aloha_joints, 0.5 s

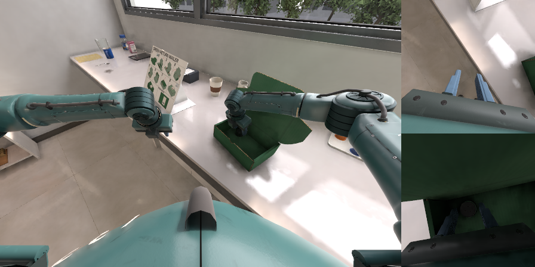R joints 86 23 -106 73 69 -80 113, 585 -194 867, 22 -33 -92, -84 -55 0, 48. L joints 90 43 -94 121 62 -85 80, 464 151 964, 43 6 -90, 2 -100 -5, 34. Torso joints 397. Base. Head 0 46. Camera 110 0 1326, 70 0 -72, 0 -100 0
[1.574, 0.755, -1.645, 2.104, 1.087, -1.475, 1.398, 0.31, 1.507, 0.405, -1.848, 1.281, 1.208, -1.403, 1.965, 0.44, 0.397, 0.000, 0.000, 0.000, 0.001, 0.800]

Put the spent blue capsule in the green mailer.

[1.579, 0.754, -1.642, 2.105, 1.094, -1.479, 1.397, 0.31, 1.735, 0.543, -1.778, 1.524, 1.339, -1.604, 1.965, 0.49, 0.394, 0.000, 0.000, 0.000, 0.001, 0.800]
